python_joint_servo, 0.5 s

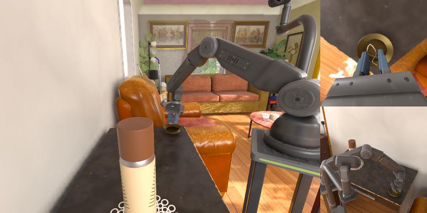R joints 24 59 72 18 56 -121, 475 -215 68, 2 28 -96, 100 -7 0, 24. Camera 119 504 385, 50 -82 -27, -85 -52 -1
arm.servo_j([0.427, 1.022, 1.261, 0.318, 0.981, -2.119])
arm.gripper.move(0.024)

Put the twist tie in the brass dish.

arm.servo_j([0.419, 1.090, 1.232, 0.328, 0.944, -2.126])
arm.gripper.move(0.039)
